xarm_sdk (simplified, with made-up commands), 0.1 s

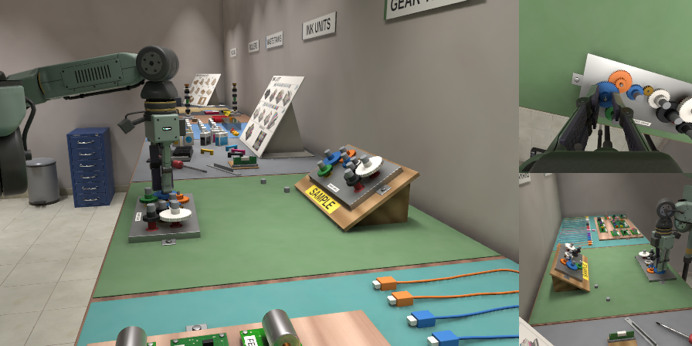R 471 253 873, 0 0 -100, 26 -97 0, 21. Base. Camera 484 -638 1102, 21 95 -23, 98 -21 0
arm.set_servo_cartesian([470.8, 253.1, 873.3, 179.9, 0.2, 15.1])
arm.set_gripper_position(148)
base.move(0.0, 0.0, 0.0)

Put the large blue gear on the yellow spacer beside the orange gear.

arm.set_servo_cartesian([493.4, 266.0, 891.3, 179.9, 0.2, 17.1])
arm.set_gripper_position(168)
